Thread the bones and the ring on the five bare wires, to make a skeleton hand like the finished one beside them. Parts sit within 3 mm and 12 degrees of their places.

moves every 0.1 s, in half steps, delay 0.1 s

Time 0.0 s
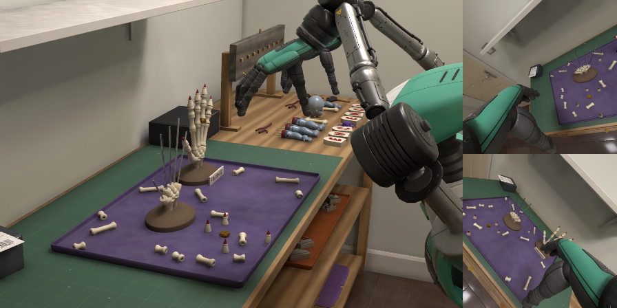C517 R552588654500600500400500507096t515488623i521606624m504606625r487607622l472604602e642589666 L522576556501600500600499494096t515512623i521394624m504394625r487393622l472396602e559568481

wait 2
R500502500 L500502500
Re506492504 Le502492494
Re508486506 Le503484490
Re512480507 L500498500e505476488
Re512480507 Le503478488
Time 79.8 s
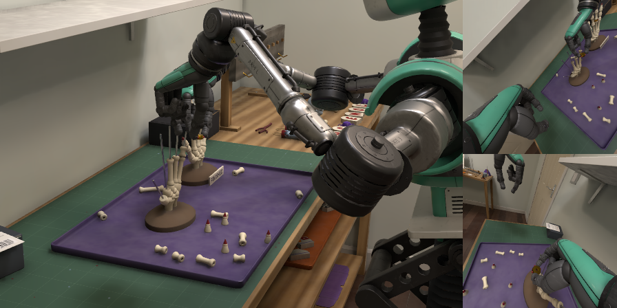C517 R485601614510595470421490440007t515530624i516561626m507544567r490542560l479540554e567591678 L483584544501600500577499436010t515471625i515435626m506457574r490459566l478461560e544573466

R455460568494526500500
R469484552496520500500
R481504527498512500500
R492512508
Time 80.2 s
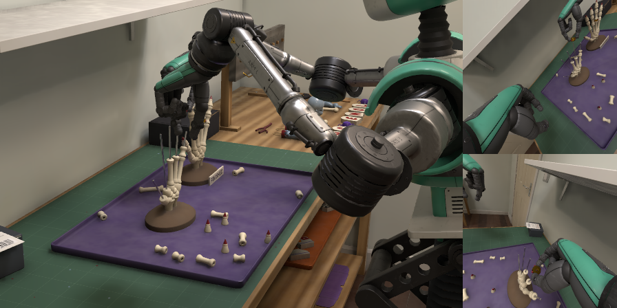C517 R475592627504593464410488458007t515530624i516561626m507544567r490542560l479540554e567587679 L483584544501600500577499436010t515471625i515435626m506457574r490459566l478461560e544573466

hold
R500502498500500502500
hold
hold
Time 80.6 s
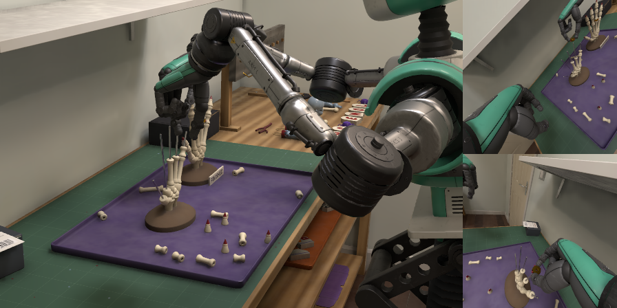C517 R475594628504593464410488459007t515530624i516561626m507544567r490542560l479540554e567587679 L483584544501600500577499436010t515471625i515435626m506457574r490459566l478461560e544573466

R502500500502500498500
R500504498
R500508498502500498500
R500510498502500498500
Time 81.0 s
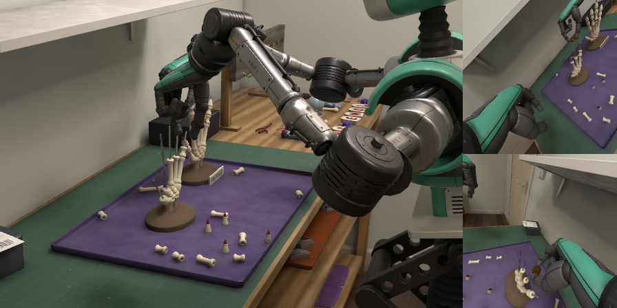C517 R475594628504593465410489459007t515530624i516561626m507544567r490542560l479540554e567587679 L483584544501600500577499436010t515471625i515435626m506457574r490459566l478461560e544573466

R500512498
R500512498
R500512498
R500510498
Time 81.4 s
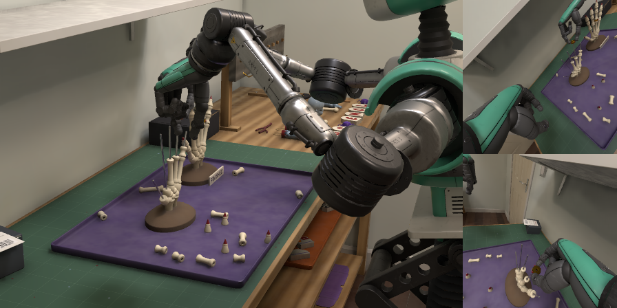C517 R475597627505594465409490459007t515530624i516561626m507544567r490542560l479540554e567588679 L483584544501600500577499436010t515471625i515435626m506457574r490459566l478461560e544573466

R500508498
hold
hold
hold
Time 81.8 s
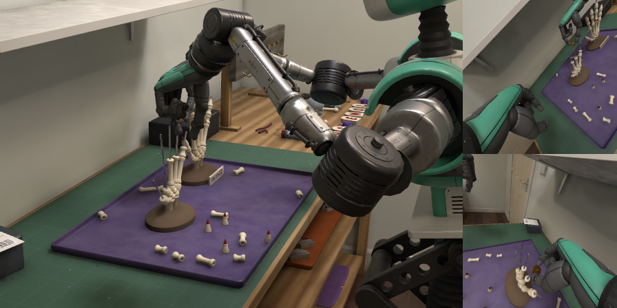C517 R475598627505594465409490459007t515530624i516561626m507544567r490542560l479540554e567589679 L483584544501600500577499436010t515471625i515435626m506457574r490459566l478461560e544573466

R500532496
R497564490
R495580486t502505499m500500501e510532497
R495568488
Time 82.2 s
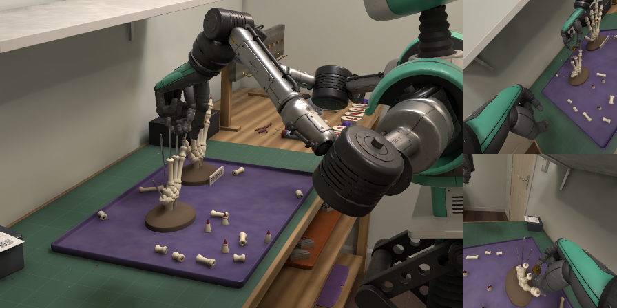C517 R474606626505594465409490459007t515531624i516561626m507544567r490542560l479540554e568592678 L483584544501600500577499436010t515471625i515435626m506457574r490459566l478461560e544573466

R498552492
R500536492
R500518496
hold
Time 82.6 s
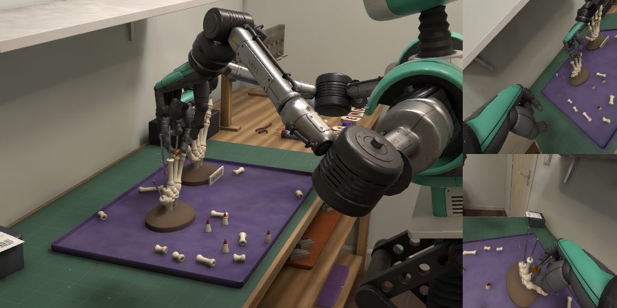C517 R473617624505594465410490459007t516531624i516561626m507544568r490542560l479540554e569597678 L483584544501600500577499436010t515471625i515435626m506457574r490459566l478461560e544573466

hold
hold
R502500500t500502500i500498500
Rt501500500i500499500
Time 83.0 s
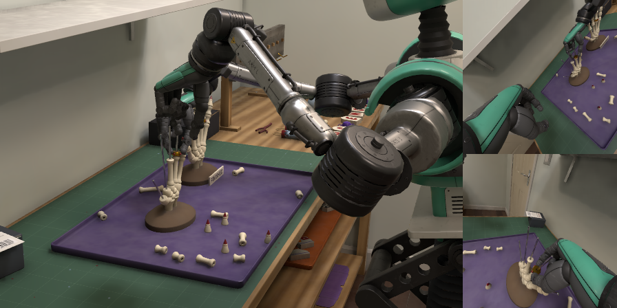C517 R473617624505594465410490459007t516531624i516561626m507544568r490542560l479540554e569597678 L483584544501600500577499436010t515471625i515435626m506457574r490459566l478461560e544573466

Rt500499500i500501500
Rt500498500i500501500
Rt500497500i500502500
Rt500497500i500503500
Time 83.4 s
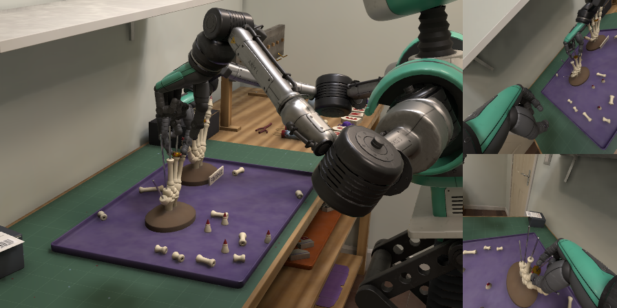C517 R474617624505594465410490459010t516528625i516563626m507544568r490542560l479540554e569597678 L483584544501600500577499436010t515471625i515435626m506457574r490459566l478461560e544573466

Rt500499500i500504500m500500501r500500501l500500501
Rm500500502r500499503l500500502
Rt499500500r500498503l500500503
Ri499500500m499500502r500498503
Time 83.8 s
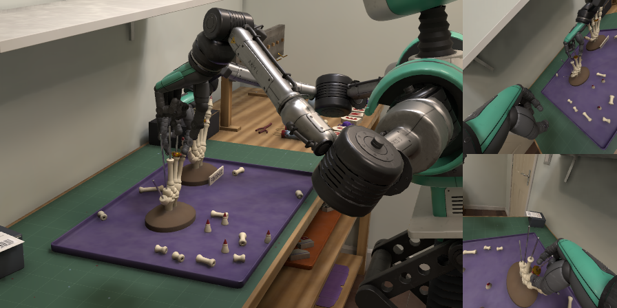C517 R474617624505594465409490459013t516527625i516567626m507544569r490541562l478540556e569597678 L483584544501600500577499436010t515471625i515435626m506457574r490459566l478461560e544573466

R500492500m499500502r500500502l500500502
R500480502m500500502r500500502
R502458508500502500500m500500502r500500502l500500501
R507430514502508498500m500500502
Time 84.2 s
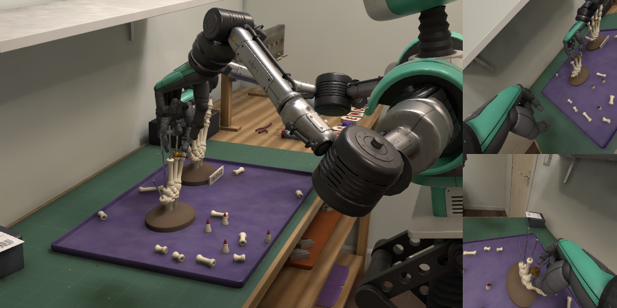C517 R474613625505594465409490459014t515527625i515567626m506544572r490540565l478540558e569595678 L483584544501600500577499436010t515471625i515435626m506457574r490459566l478461560e544573466

R516422531506518498500m500500502
R529438555510528497500l501499501
R540476576512534495500m500500502
R547514588512536493500e563494557
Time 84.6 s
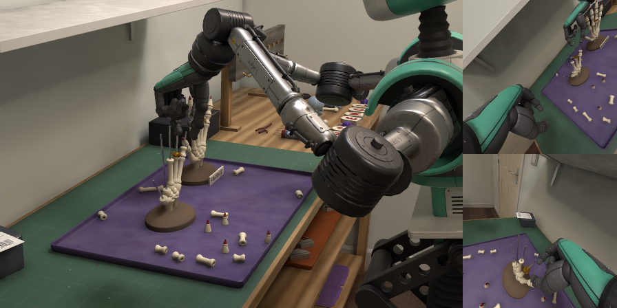C517 R479601635501595470403493476013t515527625i515567626m506544574r490540566l479539559e574590685 L483584544501600500577499436010t515471625i515435626m506457574r490459566l478461560e544573466

R549546590512534493500e573504554
R549558590512534493500
R548560586512534495500
R548560586512536495500
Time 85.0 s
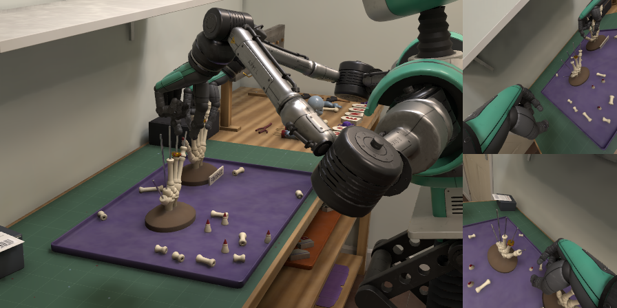C517 R488612654498598478400498500013t515527625i515567626m506544575r490540566l479539559e589591695 L483584544501600500577499436010t515471625i515435626m506457574r490459566l478461560e544573466

R548562586514536493500
R549562588514536493500
R546562586512536493500
R546560586512536493500
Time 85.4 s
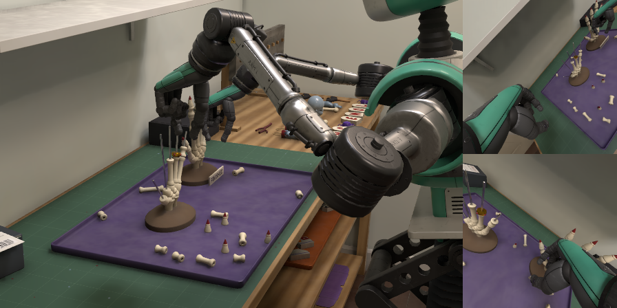C517 R498625672497599487403501526013t515527625i515567626m506544575r490540566l479539559e602592700 L483584544501600500577499436010t515471625i515435626m506457574r490459566l478461560e544573466

R546560586512534495500
R546562586514534495500e549492511
R544562580512532495500e538492508
R540560572510530493500
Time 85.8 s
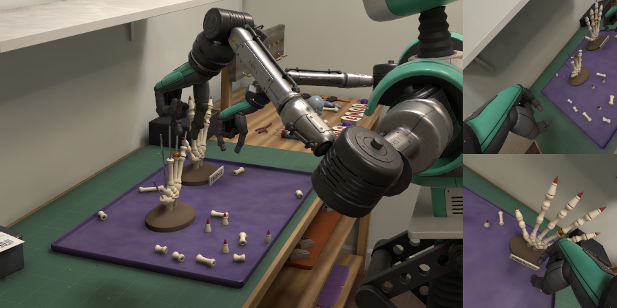C517 R507637690498600496413500549013t515527625i515567626m506544575r490540566l479539559e612591702 L483584544501600500577499436010t515471625i515435626m506457574r490459566l478461560e544574466

R529552553508522496500
R515542527506512498500
R505526510
hold
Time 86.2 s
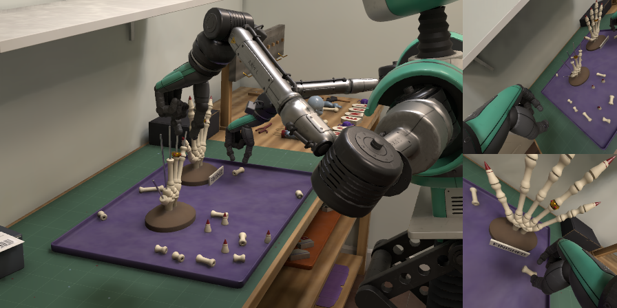C517 R511646697500600500418500558013t515527625i515567626m506544575r490540566l479539559e615593702 L483584544501600500577499436010t515471625i515435626m506457574r490459566l478461560e544574466

R500502500
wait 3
R500500498
R500512498
R502526498
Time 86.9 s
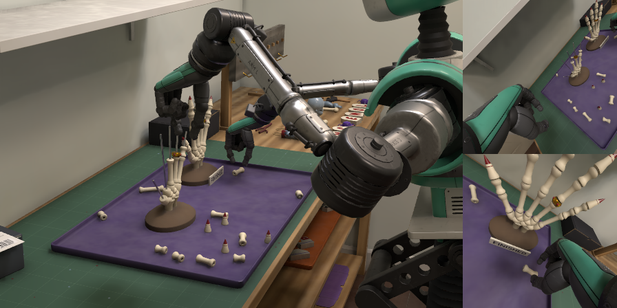C517 R511647697500600500418500558013t515527625i515567626m506544575r490540566l479539559e615593702 L483584544501600500577499436010t515471625i515435626m506457574r490459566l478461560e544574466

R502530500
R500524500
R500516500
R500512500
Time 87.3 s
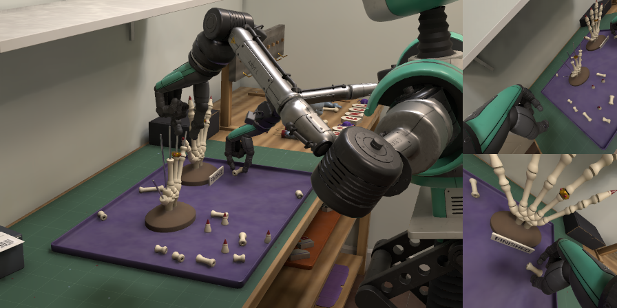C517 R511653697500600500418500557013t515527625i515567626m506544575r490540566l479539559e615595702 L483584544501600500577499436010t515471625i515435626m506457574r490459566l478461560e544574466

R500506500
hold
hold
Rt500503500i501496500
Rt500505500i501494500
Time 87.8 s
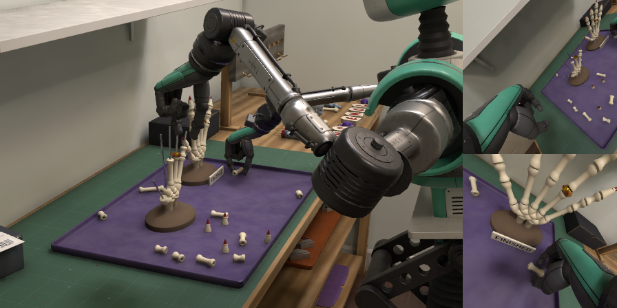C517 R511653697500600500418500558013t515527625i515566626m506544575r490540566l479539559e615595702 L483584544501600500577499436010t515471625i515435626m506457574r490459566l478461560e544574466

Rt500505500i501493500
Rt500505500i501492500
Rt500505500i501492499
Rt500505500i501492499
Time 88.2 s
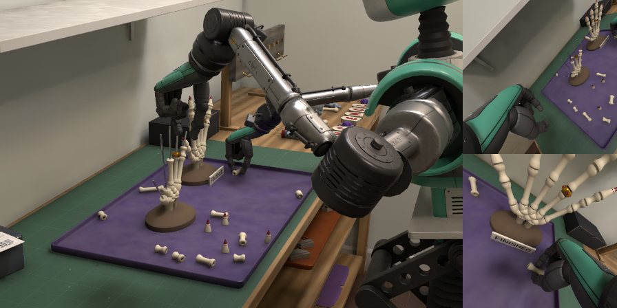C517 R511653697499600500418499558004t515533625i516560627m506544575r490540566l479539559e615595702 L483584544501600500577499436010t515471625i515435626m506457574r490459566l478461560e544574466

Rt500503500i501493499
Rt500504498i501494498m500500499
R502504498t500508497i501490496m500500497r500500497l500500498
Rt500509497i501490496
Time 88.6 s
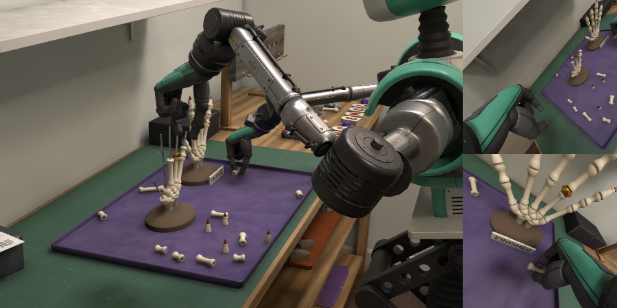C517 R511653697500600500418500558001t515534625i516557626m506544574r490540566l479539559e615595702 L483584544501600500577499436010t515471625i515435626m506457574r490459566l478461560e544574466

Rt501510497m500500497r500500497l501500497
Rm500500497r500500497
Rm500500497r500500497l501501498
Rm500500497r500500497l500500498
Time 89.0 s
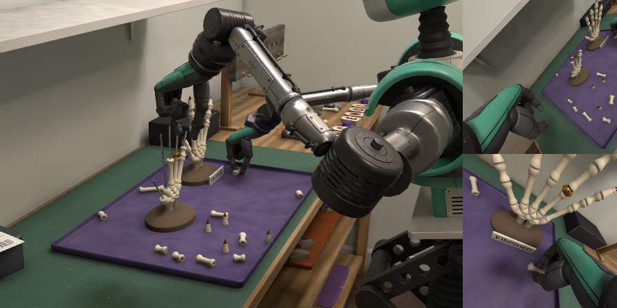C517 R511653697500600500418500558000t515534624i516555625m506544571r490540562l479539556e615595702 L483584544501600500577499436010t515471625i515435626m506457574r490459566l478461560e544574466

hold
R500500500m500500497r500501497l500500498
R500492500
R500480498
R495458488m500500497r500501498l500501498
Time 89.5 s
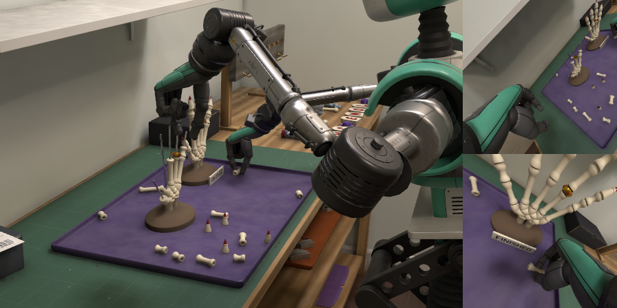C517 R511652697500600500418500558000t515534624i516555625m506544566r490540558l479540553e615595702 L483584544501600500577499436010t515471625i515435626m506457574r490459566l478461560e544574466

R489442473502498502500
R477432451512492503500
R471434435520486505500t502510497i501492498m500501498r499501499l500501499
R468438428528480507500
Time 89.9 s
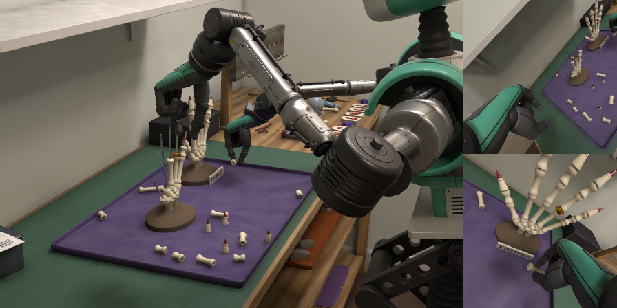C517 R509643692499600503417497556000t515534624i516555625m507544564r490541557l478541552e612594702 L483584544501600500577499436010t515471625i515435626m506457574r490459566l478461560e544574466

R472444429530478508500
R474448431533476510500r500502500e457500488
R472448431533476510500e455498488
R472448431533476510500
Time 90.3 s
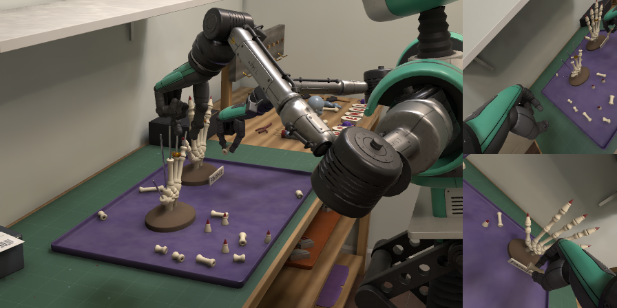C517 R502629676489596526410480538001t516535624i516556626m507545562r490543556l478542551e601595699 L483584544501600500577499436010t515471625i515435626m506457574r490459566l478461560e544573466

R474450431532478508500
R473450433532478508500
R473450433533476510500
R475450433533476510500
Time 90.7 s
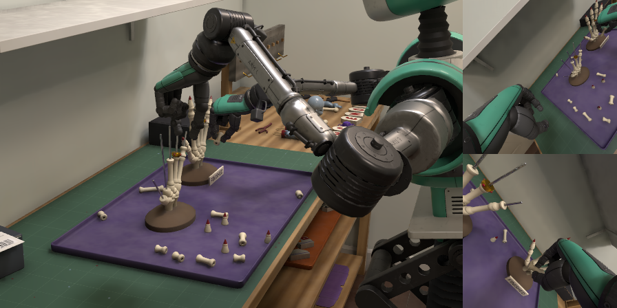C517 R497620665479588543407469520001t516535624i516556626m507545562r490543556l478542551e593595696 L483584544501600500577499436010t515471625i515435626m506457574r490459566l478461560e544573466

R475450433533476510500e451488479
R473450433533478510500e451484477
R473452433533478510500e453484476
R475452433533476510500e457484474
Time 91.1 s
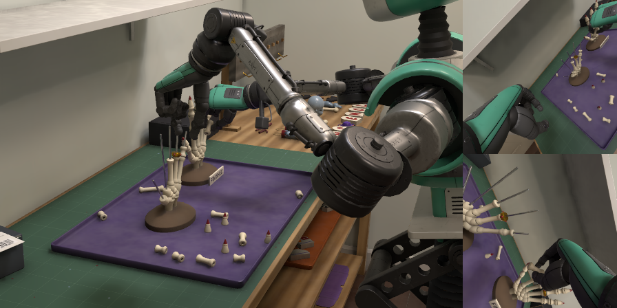C517 R490608650463572559409459493001t516535624i516556626m507545562r490543556l478542551e581593690 L483584544501600500577499436010t515471625i515435626m506457574r490459566l478461560e544573466

R475452435532476508500e459482476
R473450435530476508500e461478476
R473454435531476510500e463478476
R473458439533476510500e469478478
